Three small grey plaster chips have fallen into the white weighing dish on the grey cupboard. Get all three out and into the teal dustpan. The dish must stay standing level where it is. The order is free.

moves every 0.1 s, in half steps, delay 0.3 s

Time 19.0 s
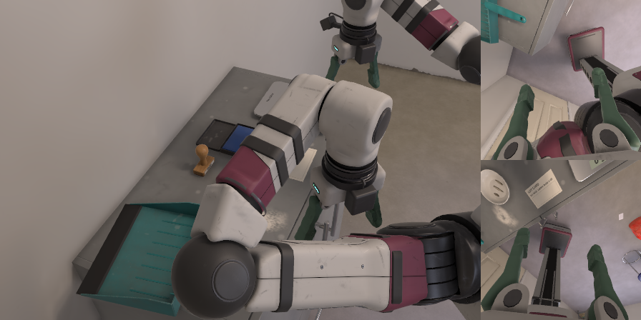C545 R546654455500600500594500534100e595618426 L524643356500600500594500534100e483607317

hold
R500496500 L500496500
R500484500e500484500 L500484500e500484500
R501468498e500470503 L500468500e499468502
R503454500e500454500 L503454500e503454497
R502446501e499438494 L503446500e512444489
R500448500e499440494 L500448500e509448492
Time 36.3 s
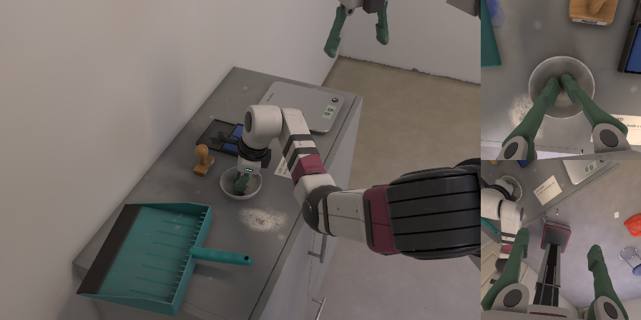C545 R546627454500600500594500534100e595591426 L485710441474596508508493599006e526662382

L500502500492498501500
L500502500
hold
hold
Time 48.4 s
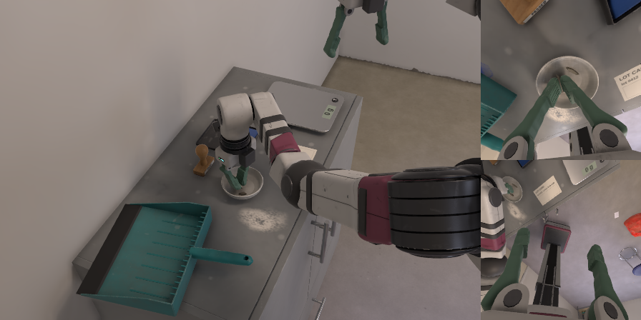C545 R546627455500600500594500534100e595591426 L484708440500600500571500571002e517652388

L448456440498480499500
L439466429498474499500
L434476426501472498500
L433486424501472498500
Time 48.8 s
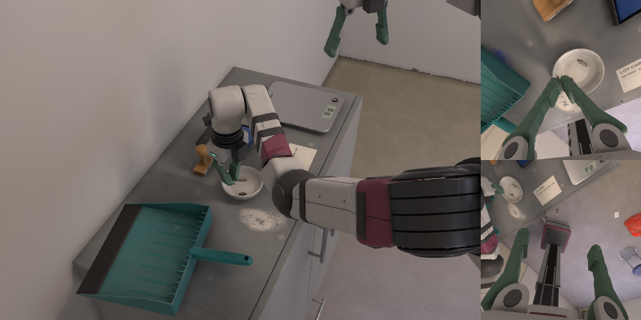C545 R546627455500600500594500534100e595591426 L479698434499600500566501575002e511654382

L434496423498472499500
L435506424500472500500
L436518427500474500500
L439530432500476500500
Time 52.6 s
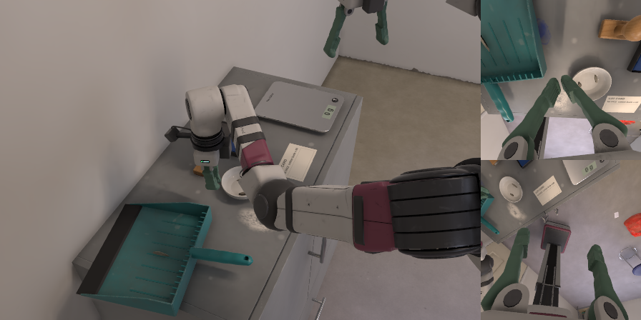C545 R546627455500600500594500534100e595591426 L473694429500600500510500599004e506653379

L531536535
L521534525
L511532514502500501500
L505526509
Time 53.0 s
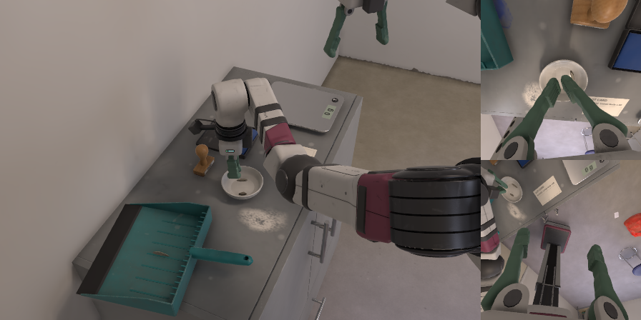C545 R546627455500600500594500534100e595591426 L484701442501600500505500600004e515649390

L502514504
hold
L500500500
hold
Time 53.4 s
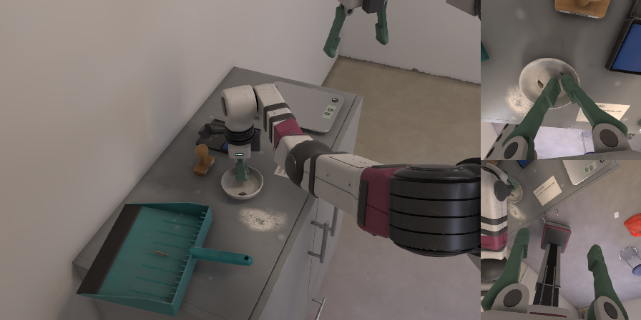C545 R546627455500600500594500534100e595591426 L487708446500600500504500600004e519646394

hold
L500504500500502500500
L500508500
L500510500500502500500
L498508499
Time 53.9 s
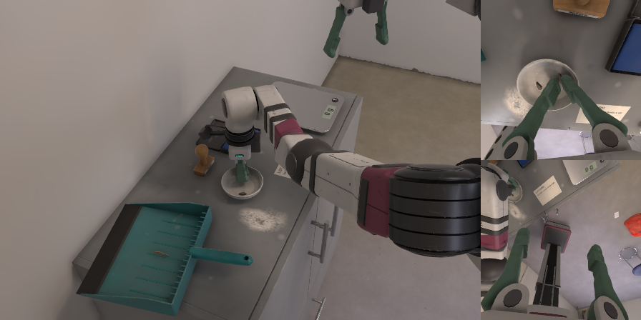C545 R546627455500600500594500534100e595591426 L487709446500600500505500600004e519645394

L500506497
L501502496
L501502493500500503500
L500500490
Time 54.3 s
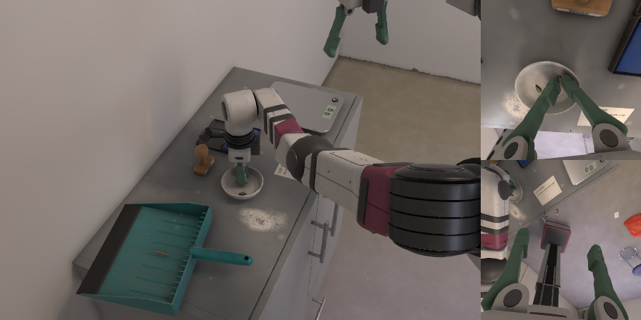C545 R546627455500600500594500534100e595591426 L487710446500600500506500600004e519644395

L500502487499500504500
L499502486501500506500
L500502484
L499502486499500502500
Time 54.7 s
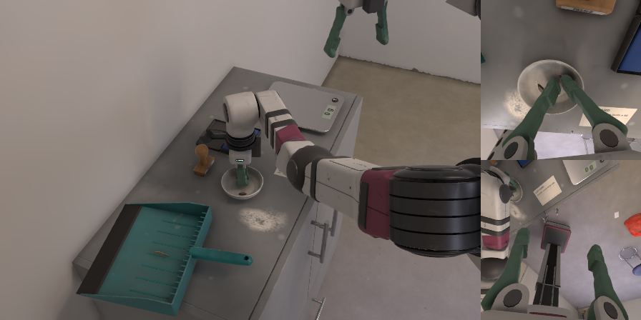C545 R546627455500600500594500533100e595591426 L487710444498600500506500600004e519648392

L499498492499500507500
L498496496500500516500
L498496499506500518500
L495496496510502519500
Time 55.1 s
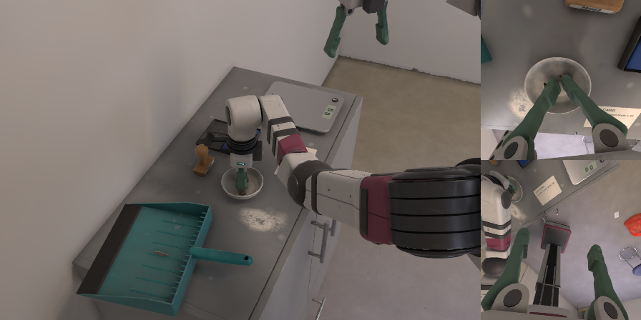C545 R546627455500600500594500534100e595591426 L486710442495600501506500600004e519653389

L494496495514504521500
L493498496513502519500
L497500497508500512500
hold
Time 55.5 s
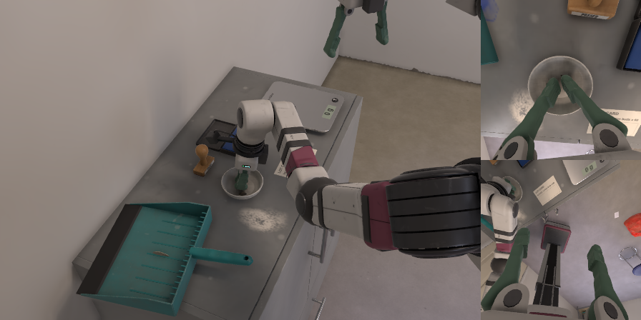C545 R546627455500600500594500534100e595591426 L486709441482598507507495600004e523659384

hold
hold
L499502502
L499502502500498500500
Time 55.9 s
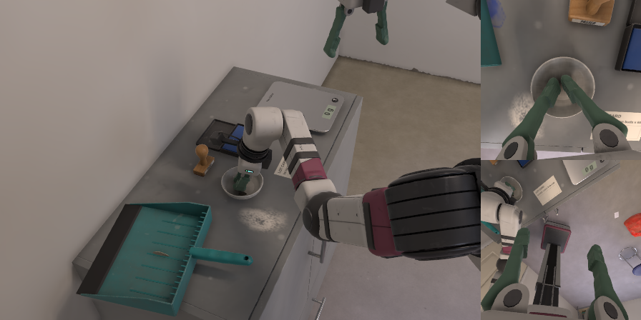C545 R546627455500600500594500534100e595591426 L485709441474596512508490599004e526664380

L500504500
L500506500
hold
hold
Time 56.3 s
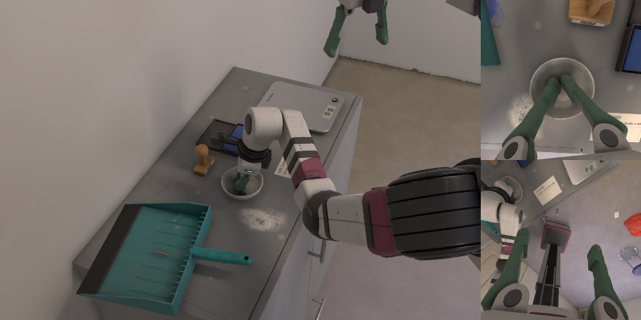C545 R546627455500600500594500534100e595591426 L485710441474596512507490599004e526664380

hold
L502506501
L500506503
L501508506
L501508506
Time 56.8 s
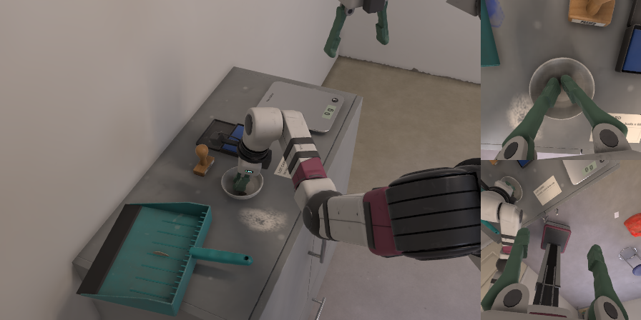C545 R546627455500600500594500534100e595591426 L485710441474596512507490599004e526664380

L501508506
hold
hold
hold
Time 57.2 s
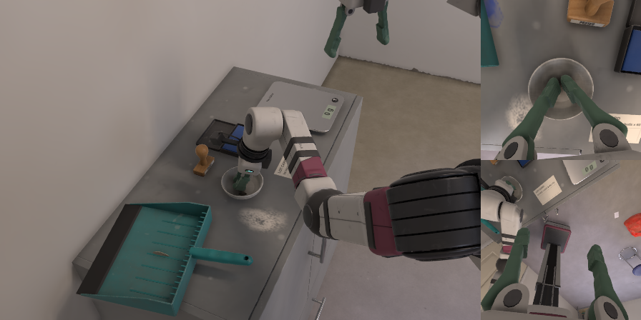C545 R546627454500600500594500534100e595591426 L485710441474596512507490599004e526663381

L500504500
L501502498498498499500
L501500498
L502498501
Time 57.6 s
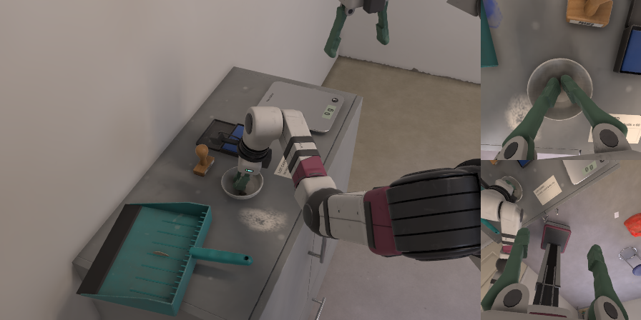C545 R546627454500600500594500534100e595591426 L485710442474596512507489599004e526663381

hold
L500500500
L500502500
L500504500
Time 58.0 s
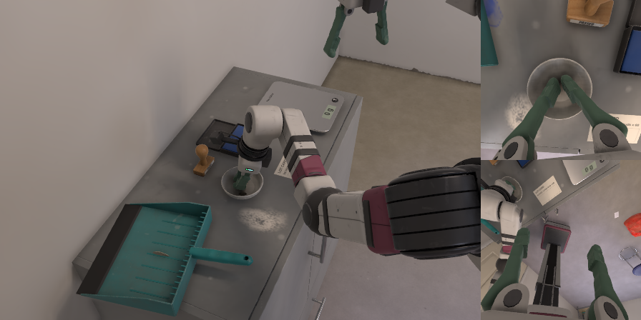C545 R546627455500600500594500533100e595591426 L485710442475596511507490599004e526663381

hold
L501504498
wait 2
L500506500
L500508503
L501508506
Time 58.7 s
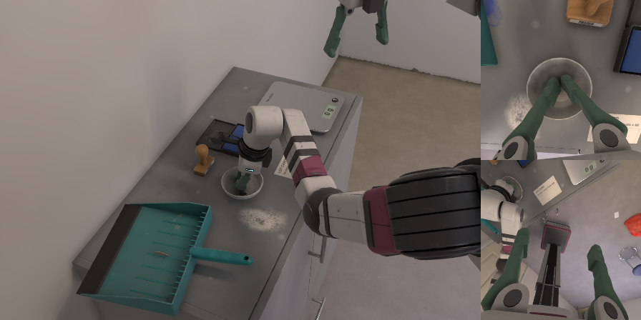C545 R546627455500600500594500534100e595591426 L485710442474596512506490599004e526663381

hold
hold
hold
hold
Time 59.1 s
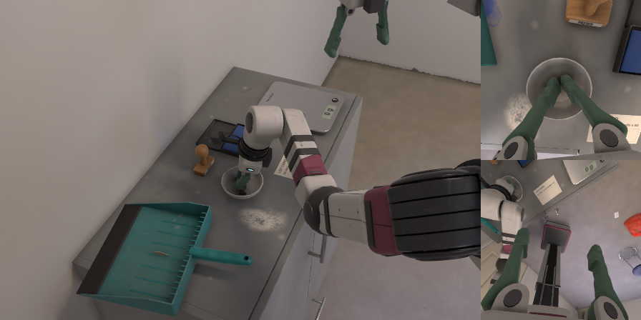C545 R546627454500600500594500534100e595591426 L485710442474596512506490599004e526663382

L500508503493498499500
L500506503486496499500
hold
L500508503
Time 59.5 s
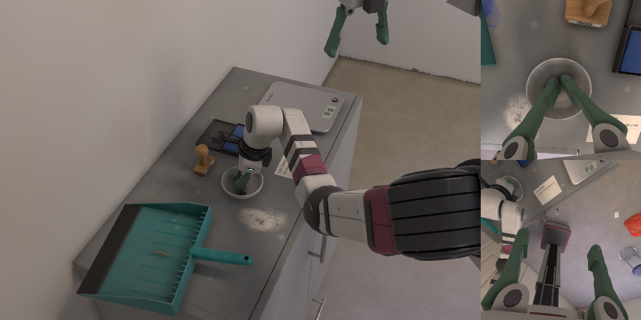C545 R546627454500600500594500534100e595591426 L485710442474596511506490599004e526662382

L500508503497500500500
L500508500
hold
hold
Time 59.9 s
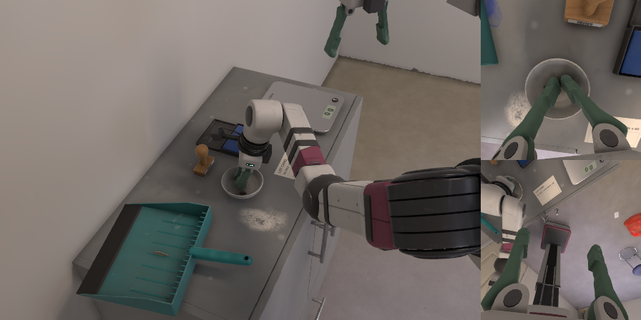C545 R546627455500600500594500533100e595591426 L485710443474596505505496600004e526659386

hold
L500508500500500500500
L500508500506502499500
L500508500510502498500
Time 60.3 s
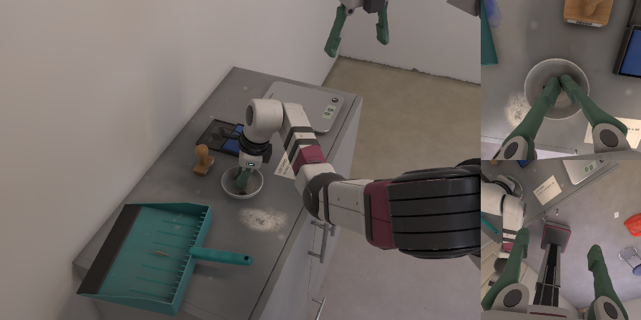C545 R546627455500600500594500533100e595591426 L485710443474596505505496600004e526659386

L500508500508502499500
hold
L500506500497500500500
L499506502493498499500
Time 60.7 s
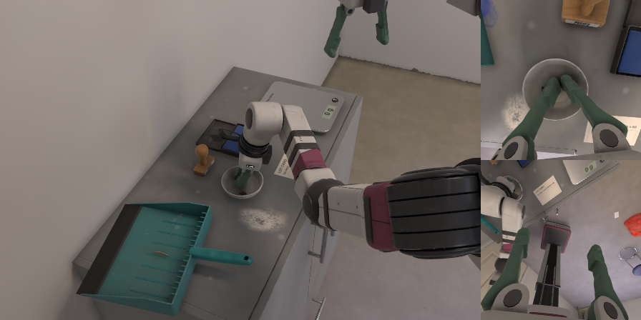C545 R546627455500600500594500534100e595591426 L485710444475596510506491599004e526661384

L499506502493498499500
L500504500494498501500
L500502500493498499500
L500502500493498499500
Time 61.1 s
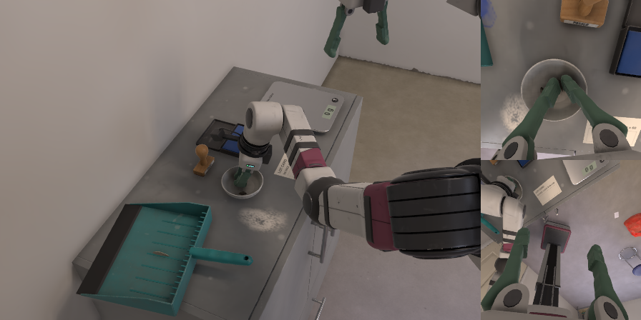C545 R546627455500600500594500534100e595591426 L485710444474596508506493600004e526660385

L500502500494500501500
hold
hold
hold
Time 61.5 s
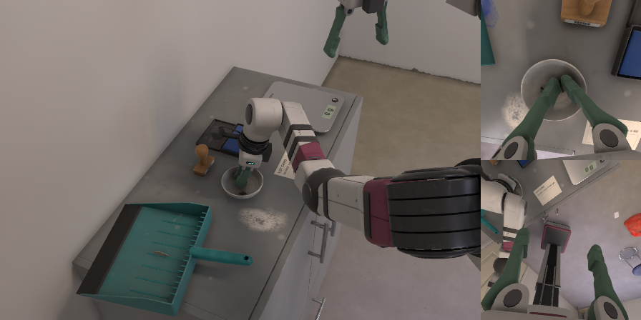C545 R546627455500600500594500534100e595591426 L485711444474597503504498600004e526657388

L500504500499500486500
L500504500497498472500
L500504500498498465500
L501504498498500467500
L501502498498500480500
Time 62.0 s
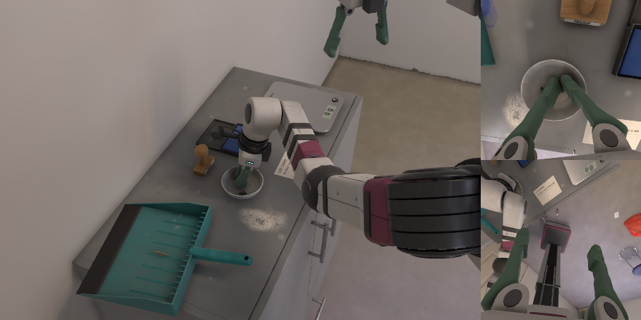C545 R546627455500600500594500534100e595591426 L485711444478598502505499600004e525655389

hold
hold
hold
hold
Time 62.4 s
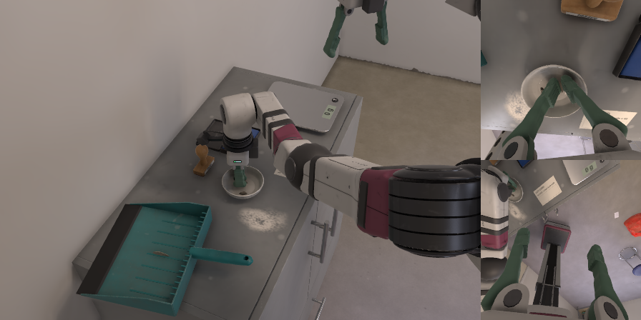C545 R546627455500600500594500534100e595591426 L485711444500600500504500600003e518646393

hold
hold
hold
hold
L500500500
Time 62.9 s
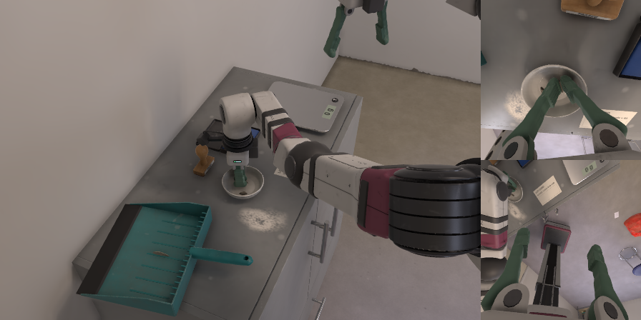C545 R546627455500600500594500533100e595591426 L485711444500600500504500600002e518646393

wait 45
L500498500
L500494500
L500490500
L500490500
L500488500
L501490498
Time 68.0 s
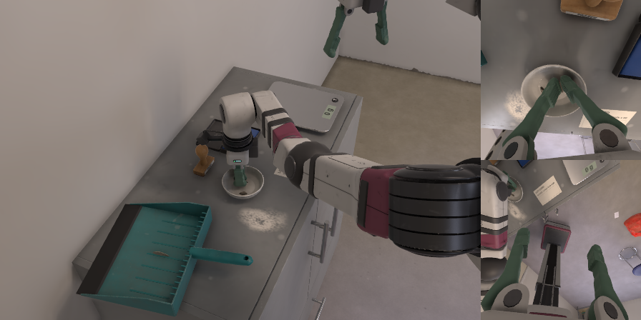C545 R546627455500600500594500534100e595591426 L485711444500600500504500600002e518646393

L500494500
hold
hold
hold
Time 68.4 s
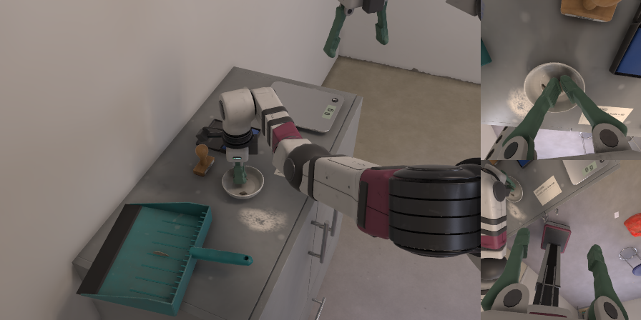C545 R546627455500600500594500534100e595591426 L485708444500600500504500600002e518647392

L498480496
L492460488
L477448474
L463448457
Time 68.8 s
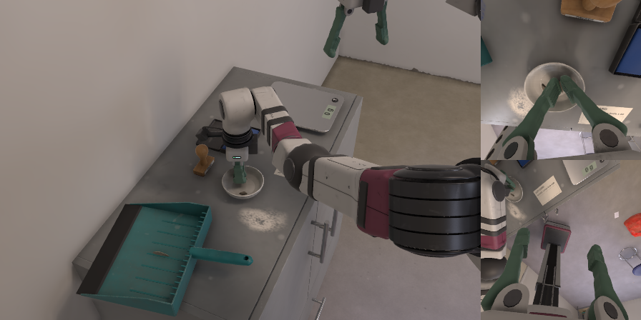C545 R546627455500600500594500534100e595591426 L485708444500600500504500600002e518647393

L450456444
L441466436
L435476431
L434486429
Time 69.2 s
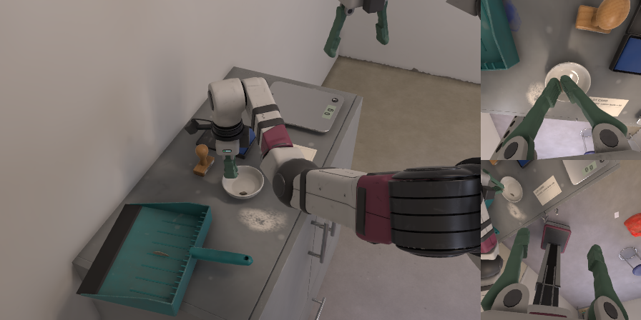C545 R546627455500600500594500534100e595591426 L479697438499600500504500600002e513650387

L436498427
L434508429
L436522433
L444534439
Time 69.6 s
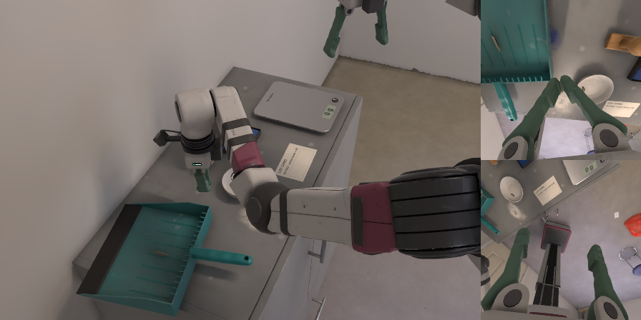C545 R546627455500600500594500534100e595591426 L465692423500600500504500600002e501652375

L455544451
L465550461
L477550474
L487546484
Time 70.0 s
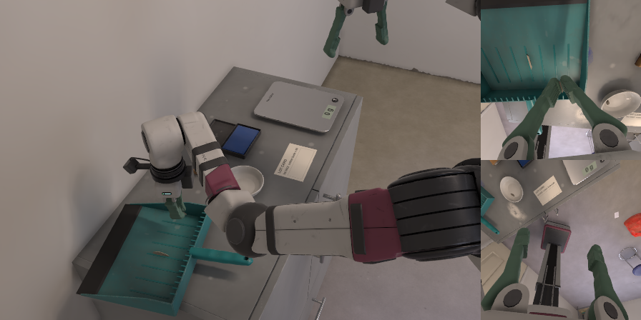C545 R546627455500600500594500534100e595591426 L451698409500600500504500600002e493651364

L495540493
L498530499
L499514502
L500504500
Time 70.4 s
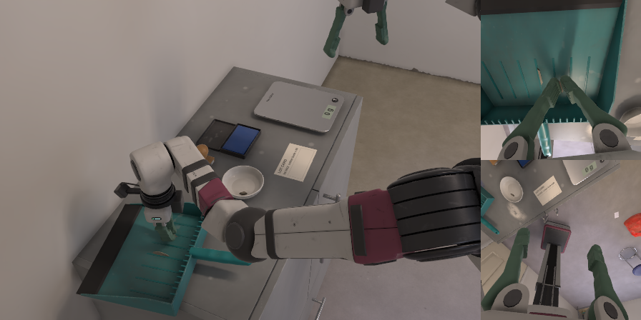C545 R546627455500600500594500533100e595591426 L447709403500600500504500600002e493652362

hold
hold
L500498500500502500508
hold
